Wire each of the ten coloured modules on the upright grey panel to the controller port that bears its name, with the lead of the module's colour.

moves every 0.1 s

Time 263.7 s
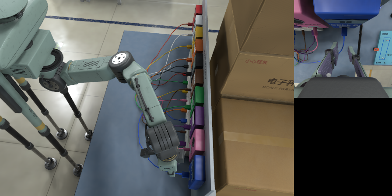C556 R521689304520598497487500401028e479651388

R471482539500500496500e498484550
R475486545500500497500e501498551
R478488546500500497500e500502549
R479489546500500497500e495498549
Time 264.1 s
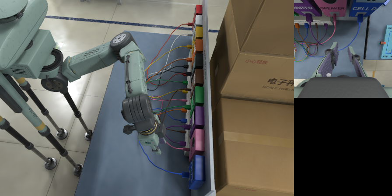C556 R510682322527596496487500401028e479648410

R478489547500500497500e490495548
R478489547500500497500e486495547
R479490544500500497500e485497543
R483491537500500498500e487499535
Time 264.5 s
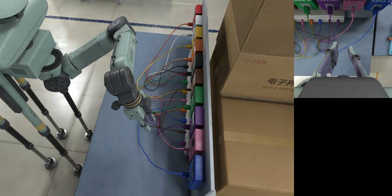C556 R500677342533594495487500401028e473646431

R488494526500500499500e491500523
R494498513501500500500
hold
hold
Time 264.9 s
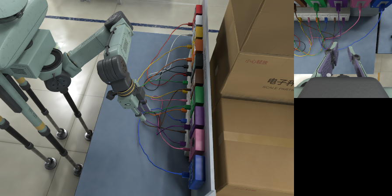C556 R497675349534594495487500401028e471646438

R500500500
hold
hold
hold
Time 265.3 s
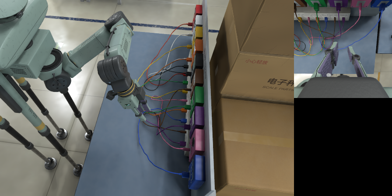C556 R497675349534594496487500401028e471646438

hold
hold
hold
hold
